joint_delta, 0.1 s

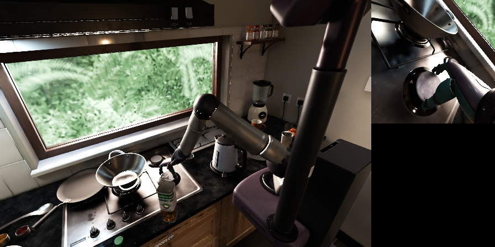R joints -41 56 -18 98 -43 -16 53, 551 280 30, 1 1 -100, 87 49 2, 90, tips 14 -8 124, 24 98 126, 6 98 126, -10 43 56, -22 42 51. Torso joints 787. Base. Camera -226 557 790, 78 -42 -46, -50 -87 -5

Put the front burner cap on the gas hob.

R539453539513451533509499t500500500i500500500m500500500r500500500l500500500 B500500500
